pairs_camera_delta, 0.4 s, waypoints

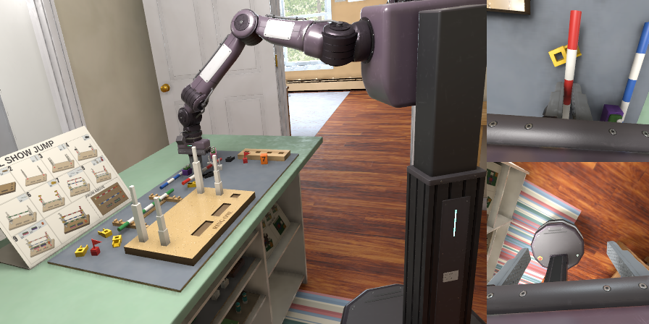R 582 -344 1557, 11 93 34, 98 -16 10, 110. L -166 37 1464, 9 95 30, -90 -5 43, 11. Base. Camera 1379, -11 -93 -34

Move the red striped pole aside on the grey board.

R: position x=+0 y=+0 z=+0 rotation rx=+0.1 ry=+0.0 rz=-0.1 | L: position x=+0 y=-35 z=-15 rotation rx=-0.1 ry=+1.1 rz=-0.2 grip=-5 | base forward=+0 left=+0 turn_left=+0.0
